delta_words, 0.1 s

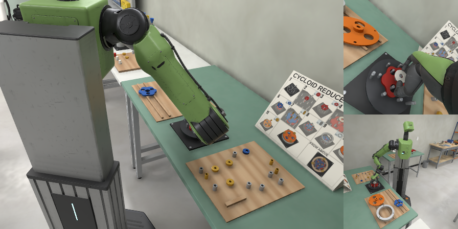R 139 666 932, 0 100 -1, 86 0 51, 21, tips 16 23 106, 17 71 108, 6 45 63, -10 43 56. Base. Camera 1570, 1 56 83, 100 -2 0

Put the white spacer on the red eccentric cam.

R down 6 ccw 3 close 15t500504499i501496499m500500500r500500500 B500500500
